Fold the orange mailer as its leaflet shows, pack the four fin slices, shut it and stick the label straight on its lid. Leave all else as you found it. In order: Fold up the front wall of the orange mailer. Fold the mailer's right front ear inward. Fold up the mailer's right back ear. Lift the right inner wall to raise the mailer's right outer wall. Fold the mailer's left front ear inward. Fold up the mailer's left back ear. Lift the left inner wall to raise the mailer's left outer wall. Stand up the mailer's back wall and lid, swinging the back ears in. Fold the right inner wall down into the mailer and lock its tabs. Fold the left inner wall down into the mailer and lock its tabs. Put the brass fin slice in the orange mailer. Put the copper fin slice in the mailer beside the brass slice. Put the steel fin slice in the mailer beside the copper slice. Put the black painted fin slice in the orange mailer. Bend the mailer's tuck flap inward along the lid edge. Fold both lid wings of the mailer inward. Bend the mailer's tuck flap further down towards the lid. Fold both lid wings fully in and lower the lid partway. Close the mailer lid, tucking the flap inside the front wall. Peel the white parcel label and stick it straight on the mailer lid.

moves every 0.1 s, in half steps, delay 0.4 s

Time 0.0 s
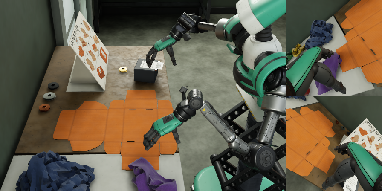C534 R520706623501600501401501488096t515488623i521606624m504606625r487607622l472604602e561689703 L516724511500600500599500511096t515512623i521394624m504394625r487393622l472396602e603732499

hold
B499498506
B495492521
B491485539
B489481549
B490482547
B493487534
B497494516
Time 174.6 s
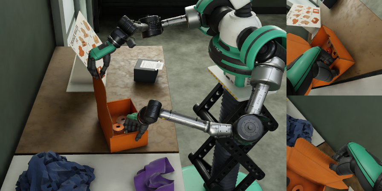C534 R455685561488599495408487463000t516540624i521553625m504552626r487552622l472552610e506671648 L492739537475597493525500403004t515464624i520445625m504446625r488446621l472447609e588701499

R527504510488502528500
R532506514484502536500
R532508514482502543500
R525512511481502546500
R519516506480502547500t502528487l503496498
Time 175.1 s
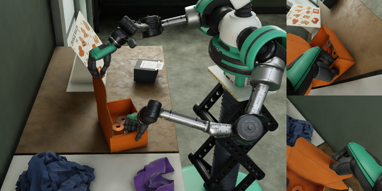C534 R456685561484598494409483462000t516540624i521553624m504552626r487551622l472552610e506672651 L492739537475597494525500403004t516464624i520445625m503446625r487446621l473447609e587701499

R514520505479502545500
R511522505479502545500e520536530
R508526504480502547500e521534525 Lt502472488m501507497r501504498l499502499
R507530502480502547500
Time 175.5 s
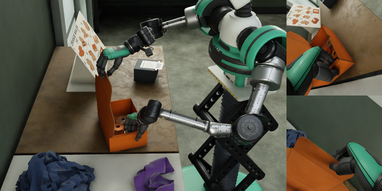C534 R461686563456588483419452466000t516540624i521553625m504552626r487551622l472553610e509680662 L492739537475597494525500403004t516464624i520445625m503446625r487446621l473447609e587701499

R503534500480502547500
R498538501480502547500 Li500512495l502503499
R492544499478504548500e518536484
R488546497478502548500
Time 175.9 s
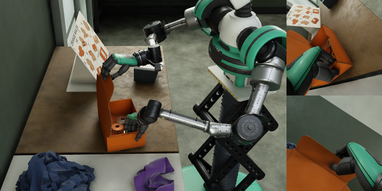C534 R463690563430566471439425474000t516540624i521553625m504551625r487551622l473554610e513688669 L492739537475597493524500403004t515465624i520446625m504445625r487445622l472446610e587701499

R486540495481502541500
R488538497487502529500t501526488i499488495m501489494r501494497l502496498
R502518503494502509500t501523490i499485494m501486493r502491496
R520496510501502492500t503524488m500488494r502492496l500495498
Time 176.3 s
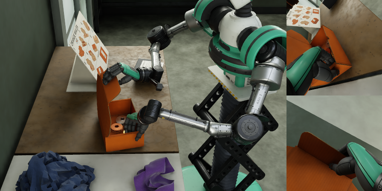C534 R463697563414536465468407485000t516540624i521553624m504551625r487551622l473553609e518696669 L492739537475597493524500403004t514465624i521446625m504445625r488445622l472446609e587701499

R525476514506504478500l500496499
R525466511507502475500t504527487i498487494m499490495r501495498l500498499
R520472507504502485500m500492496r500497499l501498499
R510488503
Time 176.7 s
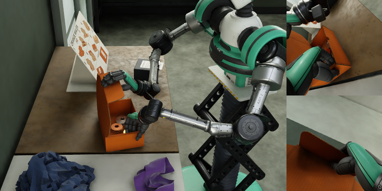C534 R463699563408512462490401493000t515544623i522556626m506555627r487555623l473556610e519699665 L492739537475597493524500403004t514465624i521446625m504445625r488445622l472446609e587701499

hold
hold
Rt501527487r501496498
hold
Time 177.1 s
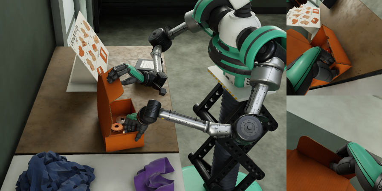C534 R468695565411527463476404489000t516542624i521555625m503553626r487553623l472555610e519698670 L492739537475597493524500403004t514465624i521446625m504445625r488445621l472446609e587701499

Rt500514495i499493498m501495498r500498499l501499500 Lt501485495i500506498m500504498r500502499l501502499
R501496502t501500500i500499500m500499500r499500500l500499500 L500496500t500501500i500501500m500501500r500501500l500500501
R500494500t501499500i500501500m500501500r500501500l500501500 L500496500i500499500m500499500r500499500l500499500
Rt501499499i500501499m500502499r500502500l500502500 L500494500t500501500i500498500m500498500r500498500l500498500
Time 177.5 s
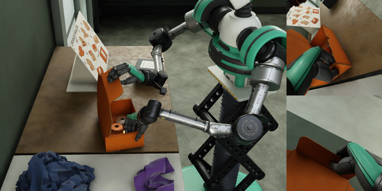C534 R468695565411527464476404489000t516542624i521555625m503553626r487554623l472556610e519698670 L492739537475597493524500403004t514465624i521446625m504445625r488445621l472446609e587701499

R512490503500500497500t500499499i500502499m500503499r501503500l501501499 Lt500501500i500498500m500497500r500497500l500498500
R534476512502500496500t500499500i500503500m500503500r500503500l500502500e498492514 L502496499t500502500i500497500m500497500r500497500l500497500
R542472527512496493500t499492500i500509500m500509499r500510499l498509500e498480538 L502494499t501507500i500492500m500491500r500492500l499490500
R536480543531488492500t499487500i500515500m500511499r501509499l500515499e498460571 Lt501511499i500486500m500488499r500486500l499485499
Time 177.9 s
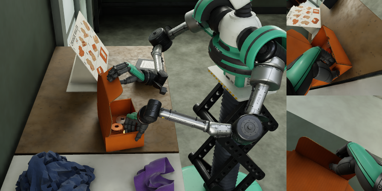C534 R468694565411527464476404489001t516539625i521556626m503554627r487555623l472557610e519698670 L492739537475597493525500403008t514467625i521445625m504444626r487444622l472445610e587701499

R519492553547482493500t499483500i500518499m501511499r501511499l501516499e500438594 L500480503t501514499i500482500m500488499r500483500l501485500
R501506556556476496500t499481500i500520499m501516499r501512500l500513500e506424600 L500456503t500516500i500481500m500483500l501483500
R490510554560474498500t500483500i500515500m501518500r500517500l500514500e514414597 L500434493499504508500t500513500i500486500m500485500r500486500l501486500
R487516554562474497500t500488500i500506500m500513500r500515500e520414585 L502430476497512520500m500489500
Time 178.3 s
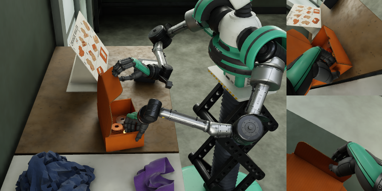C534 R475690568413533464472406482013t516535624i521564625m503562626r487562622l471564610e519696674 L492738537475597494525500403019t515472625i521438625m504437625r487438622l472438610e588700499

R487514554560474498500i500500501e524416574 L504436462495520531500t500503500l500494499
R487514554561474495500 L507452452496524538500
R485514551559470499500 L505464452495528541500
R481516546554464503500 L497468455496530542500
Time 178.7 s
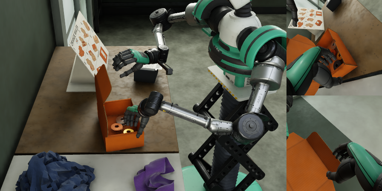C534 R475692580420550467476423441056t515513624i521586625m504581625r488579622l472584610e521681694 L492728536471595493523500403056t515489624i521417625m504418625r487419622l473417610e587698497

R476518538542462507500 L490472463499528536500
R475514523524464509500 L486478473500524527500
R477514512514464509500 L481482481501520522500
R479514505510466510500 L479484485503520520500
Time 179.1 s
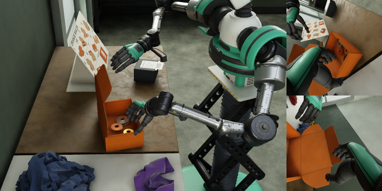C534 R473696592427564476491456411061t515509624i521585626m504584625r488585622l472586609e526665707 L491717527445584499504501400060t515491624i521416625m504416625r487415622l473413609e595696492

R484510499506470508500 L482486489503516515500
R482506503503480508500 L486488491503512510500
R479500508503486510500e488434474 L488490494501512509500
R486506508503484508500e491460481 L488492494501512509500
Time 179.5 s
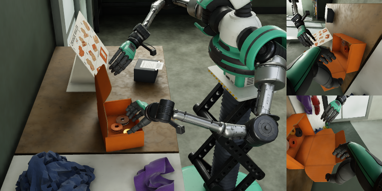C534 R468699596430564468518472406061t515509624i521585626m504584625r488585622l472586609e529657710 L488712522430571510487501401060t515491624i521416625m504416625r487415622l473413609e596696492

R489510505505482504500e489470478 L488492497501510509500
R488508504505482504500e490480483 L486490495501510509500
R485510503505480506500 L485492493501512509500
R474510504505466511500 L479484491502516513500
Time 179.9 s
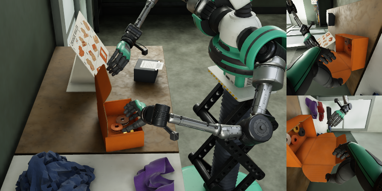C534 R465699596431560459532475409061t515509624i521585626m504584625r488585622l472586609e526643706 L485710520426565518478502403060t515491624i521416625m504416625r487415622l473413609e592697494

R461516508507450517500e466496453 L475484489502520516500
R457522509510442520500e458524449 L481490491502514513500
R457524509510442520500e455540446
R465518506507452517500e463538450 L500500500
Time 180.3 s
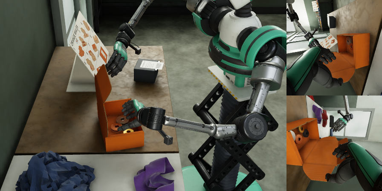C534 R462702597436558450549480415061t515509624i521585626m504584625r488585622l472586609e524638702 L481707520424559527468501405060t515491624i521416625m504416625r487415622l473413609e588696495

R474508504507464512500e472532458
R485504503503480508500
hold
hold
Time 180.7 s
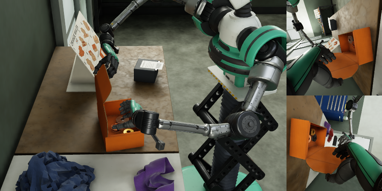C534 R453706599453554430581494441061t515509624i521585626m504584625r488585622l472586609e515641691 L478705519422553534460500408060t515491624i521416625m504416625r487415622l473413609e582695497

hold
R499504496500502500500 L487502499500506500500
R496510491502504499500 L473504497500510500500
R492514486502506499500 L463508497500510500500
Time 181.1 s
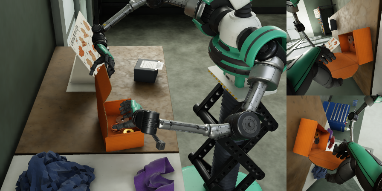C534 R451707599460553426588499452061t515509624i521585626m504584625r488585622l472586609e511646685 L478705518422553534460500408060t515491624i521416625m504416625r487415622l473413609e582695497

R492516486500508500500 L461510501499510498500
R494514485500508500500 L464512509
R495512486500506500500 L469514515
R496510488500506500500 L476516515498500501500
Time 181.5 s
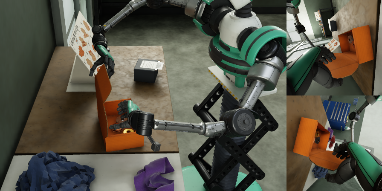C534 R450708598459554427587499450061t515509624i521585626m504584625r488585622l472586609e511646685 L474706518424553537456500410060t515491624i521416625m504416625r487415622l473413609e578693499

R496510488500506500500 L481514514
R502506486500508500500 L487508517500496500500
R505500484501510502500 L494502519500490500500
R511498487500520503500 L502500516500478500500
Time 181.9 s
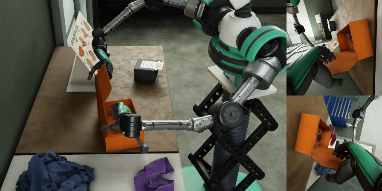C534 R449712595455554429584499446061t515509624i521585626m504584625r488585622l472586609e510647683 L467709520425553540453500412060t515491624i521416625m504416625r487415622l473413609e568689503

R514498495498530501500 L508498511500470500500
R516498498500534500500 L513498511500466500500
R516498495500534500500 L513498511500466500500e560530481
R515500494500534500500 L511500512501466502500e555522484
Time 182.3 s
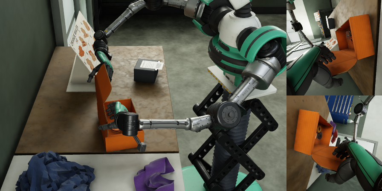C534 R448713592450554433580500440061t515509624i521585626m504584625r488585622l472586609e510648683 L464710524423553536457499410060t515491624i521416625m504416625r487415622l473413609e567690505

R514498492500534500500 L509500513501466502500
R516498491500534500500t500503500r499499500 L509498516500466500500
R517500490500534500500 L507500517500466500500t500497500
R516500488500534500500t500505501 L506500518500466500500t501496500r500501500
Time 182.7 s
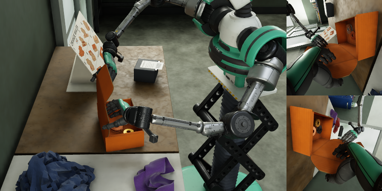C534 R451713592435554447563500422062t515508624i521585626m504584625r488585622l472586609e514646690 L467710525417554516481499402061t515492624i521416625m504416625r487415622l473413609e579698501

R515500484500534500500t500505501 L507500520500466500500t501495500
R519500481500532500500r500498500l500499500 L508500524500468500500t501494500
R519498479498528501500t501510500i500497500m500498500r500495500l500495500 L506500528498472501500
R513498483498518501500t501517499i500493500m500496500 L503500520498482501500t500494500
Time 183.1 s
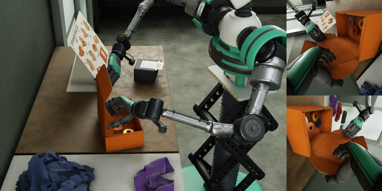C534 R453712591424554465541500409064t515506624i521585626m504584625r487585622l472586609e516646694 L468710527416553495506500400063t514494624i521416625m504416625r488415622l473413609e588701499

Rt501524497i500489499m500494499 L501500509500492500500t500494500
R500500497t499497500i500503500m500502500r500504500l500504500
Rt499489501l501504500
Rt499484501l500504500
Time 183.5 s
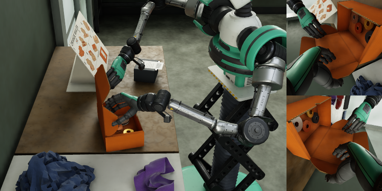C534 R457712588418554483520500402059t515509625i521583626m504584625r487582622l472583609e515651693 L470710531418553477527500404062t515492624i521416625m504416625r488415622l473413609e592703499

Rt500492500
Rt501498500i500496500m500496500r500496500l500496500 L498500501t499498500i500504500m500504500r500504500l500505500
R502502499m500495500r500495500 L500502503t500499500i500505500m500505500r500505500l500506500
R502502496t500501500i500495500m500495500r500495500 Li500505500r500505500l500506500
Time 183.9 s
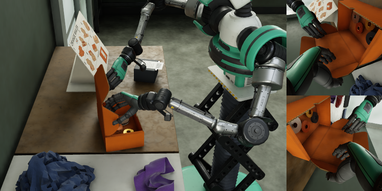C534 R457713587417554484519500402059t515510625i521583626m504584625r487584622l473586609e514652692 L470710532419553475529500404059t515490624i521416625m504416625r488415622l473413609e593704500

R504502495500502500500t500501500i500495500m500495500r500495500l500496500 L501504504500498500500t500499500i500505500m500505500r500505500l500506500
R505502496i500495500m500495500r500495500 L502504506i500505500m500505500r500505500l500506500
R505504496i500494500m500495500r500495500l500496500 L502504506t500499500i500505500r500505500l500506500
R503504498i500494500m500495500r500495500l500496500 L501502504i500505500m500504500r500505500l499505500
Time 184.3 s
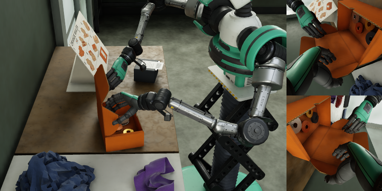C534 R457713587417554484519500402062t515504624i521580626m504580625r487581622l473582609e514652692 L470711532419553475529500404056t515490624i521420625m504419625r488419622l473418609e592704500

R503504498500502500500i500494500m500495500r500495500 L501502504498498501500i500504500m500504500r500505500l499505500
R503502498i500494500m500495500r500495500l500496500 L502502506i500504500m500504500r500505500l500505500
R504502495501502502500i500494500m500495500r500495500l500496500 L502504506501498502500i500504500m500504500r500505500l500505500
R504502495i500494500m500495500r500495500l499496500 L502504506i500504500m500504500r500505500l500505500
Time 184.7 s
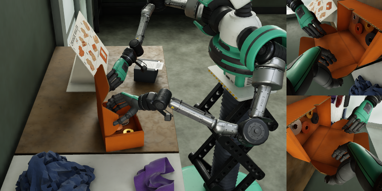C534 R458714587417554484518500402057t515503624i521574626m504574625r487575622l473578609e514653692 L470711533419553475530500404052t515492624i521426625m504425625r488425622l473426609e593705500

R505504496i500494500m500495500r500495500l499496500 L501504504i500504500m500504500r500506500l500505500
R503502498498502501500i500494499m500495500r500495500l500495500 L499502506i500504500m500504500r500506500l500505500
R502502496i500493499m500495500r500495500l500495500 L499502506500498500500i500504500m500504500r500506500l500505500
R504504495i500494500m500495500r500495500l500495500 L502502506i500504500m500504500r500506500l500505500
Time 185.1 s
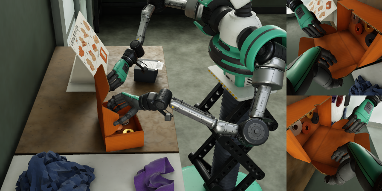C534 R458714586417554486517501401050t515502624i521566626m504568625r487568622l473573609e514653691 L470712533419552474531500405047t515492624i521431625m504430625r488432622l472432609e593705501

R505504496m500495500r500495500l500494500 L502502506498498501500i500504500m500504500r500506500l500505500
R505502496500502500500i500495500m500495500r500494500l500494500 L501504504i500504500m500504500r500506500l500505500
R503502498i500494500m500495500r500494500l500494500 L501504504500498500500i500505500m500504500r500506500l500505500
R502504496m500495500r500494500l500494500 L502504503i500505500m500504500r500505500l500505500
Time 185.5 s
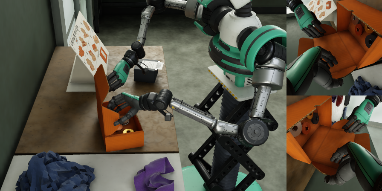C534 R459715585416553486516500401043t515502624i521558625m504562625r487562622l472567609e513655691 L471713534419552473532500405042t515492624i521436625m504435625r488439622l472438609e593706502

R502504496m500495500r500495500l500494500 L501502504500498500500i500505500m500504500
R503502498501502502500t500509500i500496498m500500499r500494500l500492500 L501502504i500505500m500504500
R505502496t501520499i499492496m500498498l500493500 L501502504i500505500m500504500
R508508497500502503500t502530497i499488494m500496497 L506508505498498504500i500505500m500505500
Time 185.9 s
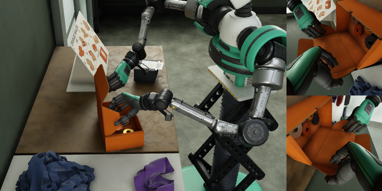C534 R459716585416553487515500401037t515502624i521552626m504555625r487555622l472560610e513655690 L471714535419552472533500405036t515492624i521441625m504440625r488447622l472445609e594707502

R520518503498500514500t502532494i499488494m500494497 L518518507495498514500m500505500
R530528508497500522500t501522495 L531528509491500521500t500489500i500502499m500499500r500503500l500503500
R536536508496500528500t502522493i499492496m501490498r500499500l500499500e510554510 L534534510489500525500t501480499i499505498m500500499
R533538508496500528500t502520494i499489495m501491499e510552503 L533538511490500527500t502471496i499509496m501503498
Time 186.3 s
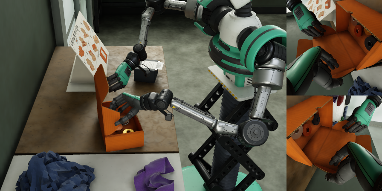C534 R460717584416552488514501401020t516514624i521544623m504552624r487548622l472551610e513656690 L471714536419551471533500406031t515492624i521447626m504445625r488449622l472447609e594707503

R529540506496500528500t502519494i500493497m500495500r500501500l500500499e510550500 L528542507491500524500t503464490i498515493m501510496r500498499l500499500
R519534506495500524500t503518494i500494497m500501500r500504500l500504500 L521536505491500521500t502473491m501510497l500497500
R512522503t500500503i501510503m499509503l500504500 L511522502t499505503i500493502m499498502
Rt501502503 Lt499503503i499494502
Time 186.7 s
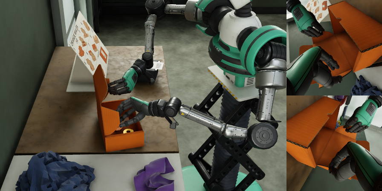C534 R466722585408538487514501401000t515533621i519540621m505543621r487547622l472549610e514665691 L477720538412536469534500406014t516479624i521453624m504447625r488452622l472450609e604711504

Rt501503502i502506502 Lt499501503
R500500500t501506501m500502501 L500500500t500496501
Rt500506500 Lt500495500
R500500500501500502500t500506500 Lt500494500
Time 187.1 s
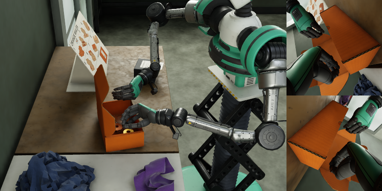C534 R470728586404526486514500401000t514534623i520546624m504547624r487551622l472553609e516673691 L480725538409524467534500406000t515465622i521453624m504453624r488449621l473447609e612714507

Rt501510497i499494498m500498499 Lt500495500
Rt503521491i499488495m500495497 Lt500496500
Rt502514494i499491496m500497498 Lt501495499i500503499m500501500
Rt501504498i500496498m500499500 Lt502484493i499510496m501504498
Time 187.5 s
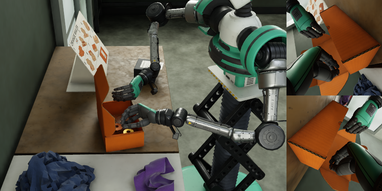C534 R470728586404526486514500401000t515540625i521551626m504550625r487551622l473553609e516673691 L480725538409524467534500406000t515463624i521449625m504449625r487449621l472447609e612714507

R502498499499500498500t501500499i500498499m500500501 Lt503478490i499513494m501506497
R508486501490498490500t501496500i500502500m500504501r500504500l499504500 L503498498502502493500t502487494i499506497m500500499r500496501l499496501
R517470503482496479500t500488501i501511502m500514502r500511500l499511501 L508496497505504484500t501506500i500491501m500490501r500492500l499489501
R526454506471494467500t500483501i500518501m500517501r501514500l500518500 L509494496508504477500t500520501i501484500m500485501r500481501l500486500
R531444509462494458500t500485500i499514500m501512499r500515500 L509492496510504473500t500521502i501483500m500481502r500485500
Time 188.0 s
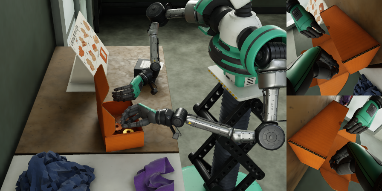C534 R470728586404525486514501401000t514543624i521551625m504549625r487551622l473553609e516673691 L480725538409524467534500406000t515458624i521449626m504450625r487449621l472447609e612714507

R534440510457492452500t500492500i499509499m500509499r500509500l500509499 L511492495510506470500i500488500m500488500r500489500l500490499
R535438507457492452500r500505500l500503500 L511492495510506470500i499495500l500494500
R530436500456500453500t500499500e525486531 L511494495510506470500t500501500
R521432492457512455500m500501500 L511494495510506470500m500499500
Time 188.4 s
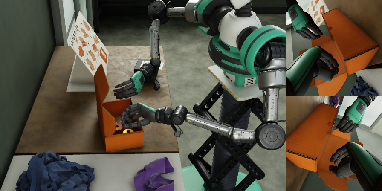C534 R472724586408534482516490402008t515535624i522558626m503558626r487558622l472561610e519671696 L481726538410532469532500405000t515458623i521444626m504445625r487443621l472439610e611711503

R507430475462528458500 L510494493510506470500
R496434464470540462500 L508496494510506470500
R490438455476548463500 L505498494508504470500
R486440453480552465500e438496412 L501502494508504470500
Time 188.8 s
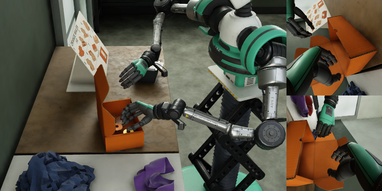C534 R481710587426556463508452413032t515524624i521570626m504570625r488570622l472573610e526668706 L484725537420555476528500404032t515477624i521430626m504430625r487429622l472428609e606704496

R486440453481552467500e439492396 L499504496508504470500
R484438455481552467500 L499504498508504470500
R484440457481552467500 L500504497508504470500
R480444460483548470500 L500504497508504470500
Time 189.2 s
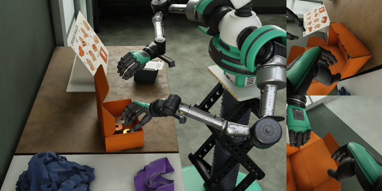C534 R481697580434567466470435430032t515524624i521570626m504570625r488570622l472572610e520667699 L487725536433572483524500403032t515476624i521430626m504430625r487429622l472427609e601700494

R470456465489534475500 L499506496508504470500
R454466471496520481500 L499506498508504470500
R446478480501508487500e494478468 L499506498506504474500
R449486488501502492500 L497504500503502480500
